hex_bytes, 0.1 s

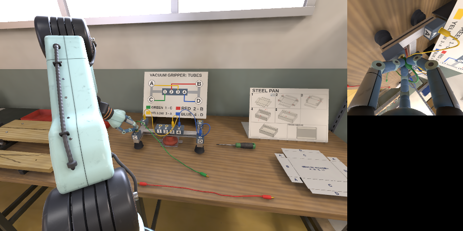R -222 447 712, 59 73 35, 60 -69 41, 7, tips 0 -9 143, 12 5 145, -12 5 145. Base. Camera 578, -1 47 88, 100 3 0

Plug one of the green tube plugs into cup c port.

7FF7F97FE7FD819812FFF800800800800800800800800800800800800
